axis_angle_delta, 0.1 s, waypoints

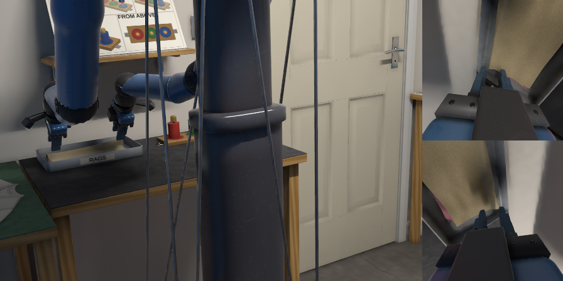R 723 -39 69, 61 -1 -79, 79 -1 61, 30. L 725 177 69, 62 -1 -79, -79 1 -62, 30. Base. Camera -940 496 474, 85 -45 -25, -48 -88 -5

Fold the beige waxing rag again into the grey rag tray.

right position: -2.0 0.0 1.4; rotation: 0.10 -0.99 0.04 0.4
left position: -2.0 0.0 1.3; rotation: 0.23 -0.79 -0.56 0.1
base: 0.0 0.0 0.0
